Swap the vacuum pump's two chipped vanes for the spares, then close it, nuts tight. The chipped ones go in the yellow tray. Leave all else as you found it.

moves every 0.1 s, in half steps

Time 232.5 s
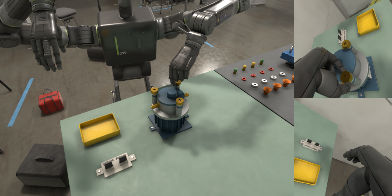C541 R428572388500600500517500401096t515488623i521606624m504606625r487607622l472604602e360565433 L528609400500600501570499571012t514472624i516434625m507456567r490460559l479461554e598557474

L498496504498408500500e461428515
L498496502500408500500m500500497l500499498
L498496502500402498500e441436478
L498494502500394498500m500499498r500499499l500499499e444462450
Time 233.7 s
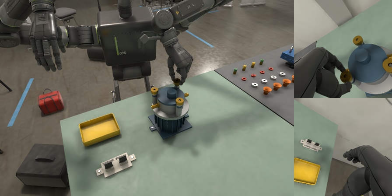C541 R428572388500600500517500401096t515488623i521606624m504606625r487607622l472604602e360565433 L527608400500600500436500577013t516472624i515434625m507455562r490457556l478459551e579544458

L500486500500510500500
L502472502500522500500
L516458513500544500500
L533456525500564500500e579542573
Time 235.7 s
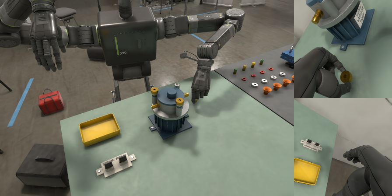C541 R428572388500600500517500401096t515488623i521606624m504606625r487607622l472604602e360565433 L552648417500600500535500594013t515472624i515434625m507455562r490457556l478459551e611588500

L500512500
hold
hold
hold
Lt501494499i501506499
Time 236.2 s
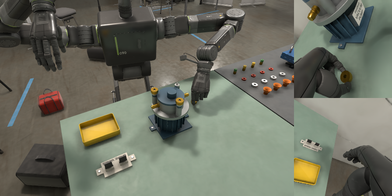C541 R428572388500600500517500401096t515488623i521606624m504606625r487607622l472604602e360565433 L552651417500600500535500594013t515472624i515434625m507455562r490457556l478459551e611588499

Lt500499500i500501500
Lt500501500i500499500
Lt500501500i500499500
Lt500502500i500498500
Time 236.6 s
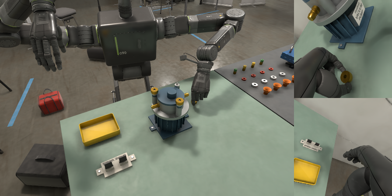C541 R428572388500600500517500401096t515488623i521606624m504606625r487607622l472604602e360565433 L552650417500600500535500594016t514474624i515432625m507455562r490457556l478459551e611588499

Lt500502500i500497500
Lt500505500i500495500m500501503r500502502l500501501
Lm500501506r500501504l500501503
Lr500502507l501503504
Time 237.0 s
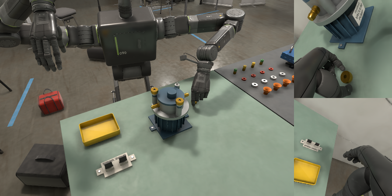C541 R428572388500600500517500401096t515488623i521606624m504606625r487607622l472604602e360565433 L552650417500600500535500594022t514479624i515427625m507456567r490458559l478460553e611588499

Lm500500506l501501505
L498496502m500500506r500500504
L498492502r500500502l500500502
L500476502500504500500t501500500r500500502l500500502
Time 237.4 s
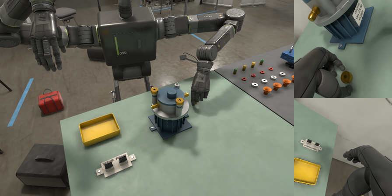C541 R428572388500600500517500401096t515488623i521606624m504606625r487607622l472604602e360565433 L552650417500600500535500594023t514479624i515427625m507456573r490459564l478461557e611588499

L500448500500512500500
L500418500500522500500m499500501r500500502l501500502
L498398500500528498500
L498386502500532500500r500501501
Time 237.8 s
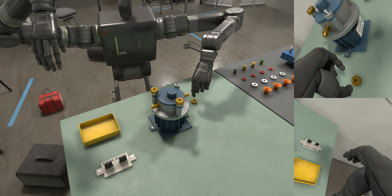C541 R428572388500600500517500401096t515488623i521606624m504606625r487607622l472604602e360565433 L552634417500600500548500588023t515479624i515427625m506456574r490459566l479461559e611587501

L498382502500534500500
L498382502500534500500
L496382498500536500500
L482390491502536500500
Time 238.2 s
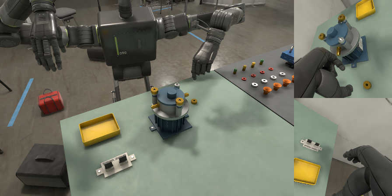C541 R428572388500600500517500401096t515488623i521606624m504606625r487607622l472604602e360565433 L552611417500600499568501574023t515479624i516427625m506456574r490460566l479461560e610580499

L457408476502540500500
L429436461502540500500e471428415
L410468448500538500500e464436403
L402490444500534500500e458450398
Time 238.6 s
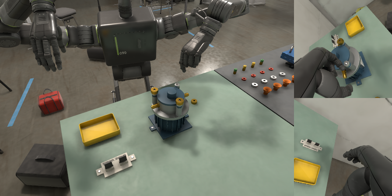C541 R428572388500600500517500401096t515488623i521606624m504606625r487607622l472604602e360565433 L538600409500600500585500553023t515479624i516427625m506456574r490460566l479461560e605566484

L400500442500534500500
L398500442500534502500
L400498444498532502500
L404502446498532502500
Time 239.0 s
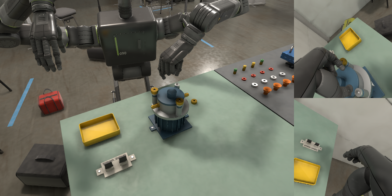C541 R428572388500600500517500401096t515488623i521606624m504606625r487607622l472604602e360565433 L518600397500600500595500532023t515479624i516427625m506456574r490460566l479461560e593559463

L408510448498532500500
L424522457500526500500
L453534474
L484540491498504502500
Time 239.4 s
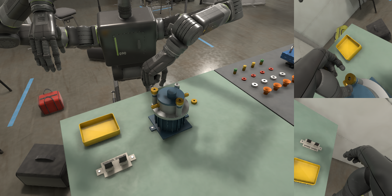C541 R428572388500600500517500401096t515488623i521606624m504606625r487607622l472604602e360565433 L504605390501600501598499518023t515479624i516427625m506456574r490460566l479461560e581559448

L500536502
L502524504
L502512502500500500500
hold
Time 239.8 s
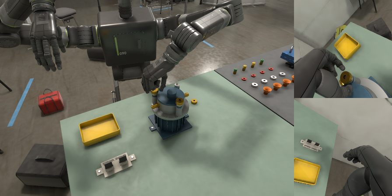C541 R428572388500600500517500401096t515488623i521606624m504606625r487607622l472604602e360565433 L504610390500600500598500518023t515479624i516427625m506456574r490460566l479461560e582561447

L500498502
hold
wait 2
L502496502
hold
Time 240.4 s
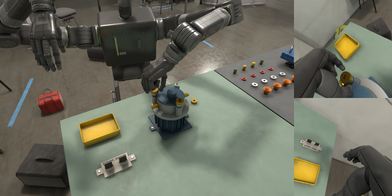C541 R428572388500600500517500401096t515488623i521606624m504606625r487607622l472604602e360565433 L504610390500600500598500518023t515479624i516427625m506456574r490460566l479461560e582561447

hold
hold
L502498502500498500500t500496500i500504500
L502498504500496500500t500490500i500510500
L502498504500494500500t500488500i500512500
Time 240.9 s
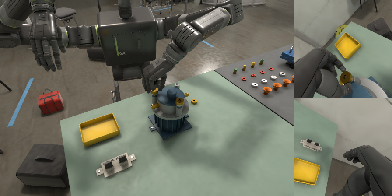C541 R428572388500600500517500401096t515488623i521606624m504606625r487607622l472604602e360565433 L504610390500600500598500519014t515474625i516433626m506456574r490460566l479461560e582561447

L502498502500492500500t500489500i501512500
L500498502500490500500t500497498i500504498
L500500502500482500500t501490496i501511495m500500497r500500497l500500498
L502500502500454500500t502482494i502517493
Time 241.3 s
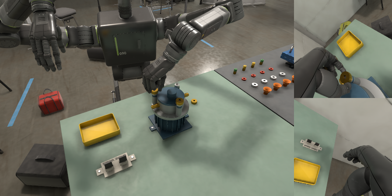C541 R428572388500600500517500401096t515488623i521606624m504606625r487607622l472604602e360565433 L504610390500600501596500529013t514473624i515435625m506456573r490460565l479461558e583559448

L502498502498424500500m500500497r500500497l501500497
L502496502498412500500t503481495m500500497r500500497e478416549
L502496504498418500500i503517495m500500497r500500497l501499497e468424539
L502498502500424500500m500500497r500500497e477460517
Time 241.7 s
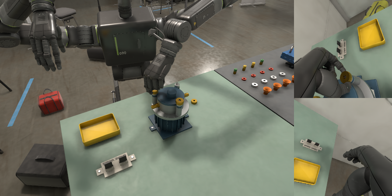C541 R428572388500600500517500401096t515488623i521606624m504606625r487607622l472604602e360565433 L505610390501600500566500575012t514472624i516435625m506456569r490460561l479460555e580546457

L500498504500424500500m500500497r500500497l500500498e490494496
L500498502500422500500i502518494m500500497r500499497l500500498e501526472
L500498502500430500500e504544458
L500496502500456502500m500500497r500499498l500499498e499536466
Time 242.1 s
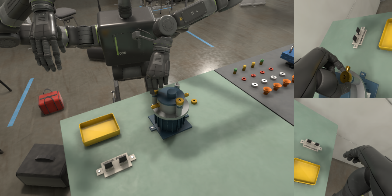C541 R428572388500600500517500401096t515488623i521606624m504606625r487607622l472604602e360565433 L505610390500600500523500597012t514472624i516435625m506456566r490459558l479460553e579548453

L500496502500482500500
hold
Lt504482494m500499499r500499499l500499499
hold
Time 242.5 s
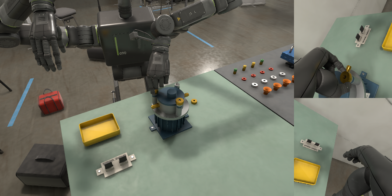C541 R428572388500600500517500401096t515488623i521606624m504606625r487607622l472604602e360565433 L505610390500600500520500598012t514472624i516435625m506455563r490459557l478459551e579550452

hold
Lr499498499
hold
hold
L498496502498506500500t502488497i501512497
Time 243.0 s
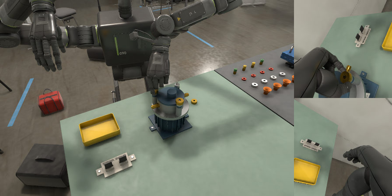C541 R428572388500600500517500401096t515488623i521606624m504606625r487607622l472604602e360565433 L505610390500600500520500598012t515472624i516435625m506455563r490457556l478459551e579550452

L500496502498518500500t500497499i500503499r500501500e516518501
L500496502500548502500t500501500i500499500
L500498502502576502500t500501500i501499500
L502498502500592500500t500502500i501498500e538564495
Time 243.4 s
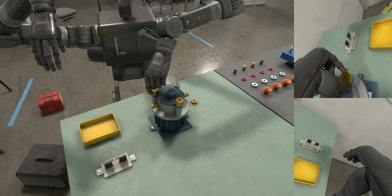C541 R428572388500600500517500401096t515488623i521606624m504606625r487607622l472604602e360565433 L504610390500600500554500584016t515475624i516433625m506455563r490458556l478459551e584556452

L502498502500594500500t500502500
L502498500500598500500t500503500i500497500e509574466
L502498500500600500500m500501503r500501502l500501501
L502500502500590502500i499498500m500501507r500501504l501502505
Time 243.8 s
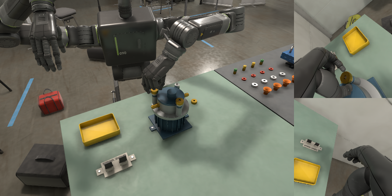C541 R428572388500600500517500401096t515488623i521606624m504606625r487607622l472604602e360565433 L504610390501600500591499541020t515477624i516430625m506455564r490458556l478459551e586569447

L500498504500556502500m500502507l501502505
L500498504m500500506r500501506l501502504
Lm500500504l500500504
Lr500500504
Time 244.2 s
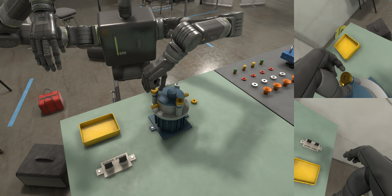C541 R428572388500600500517500401096t515488623i521606624m504606625r487607622l472604602e360565433 L504609390500600500598500518020t515478624i515429625m506457572r490460563l479461557e585572444

Lm500500502r500500502l500500502
Lr500500502
L502500500
hold
